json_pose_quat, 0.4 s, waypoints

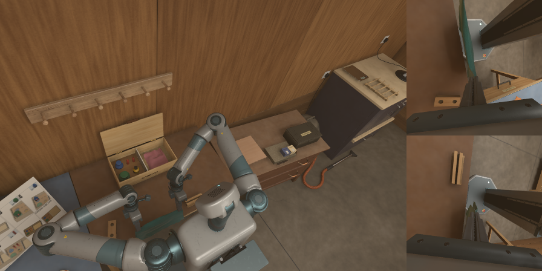R 310 -3 156, -30 0 -96, -96 1 30, 3. L 315 237 156, -32 0 -95, -95 1 32, 2. Base. Camera -151 355 1537, 47 -42 -77, -51 -85 14
{"right": {"position": [0.310, -0.003, 0.156], "rotation": [0.106, 0.696, -0.702, -0.106], "gripper": 0.003}, "left": {"position": [0.315, 0.237, 0.156], "rotation": [0.116, 0.694, -0.701, -0.116], "gripper": 0.002}, "base": [0.000, 0.000, 0.000]}

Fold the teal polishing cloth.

{"right": {"position": [0.317, -0.002, 0.091], "rotation": [0.081, 0.701, -0.703, -0.083]}, "left": {"position": [0.313, 0.238, 0.093], "rotation": [0.093, 0.700, -0.702, -0.092], "gripper": 0.001}}
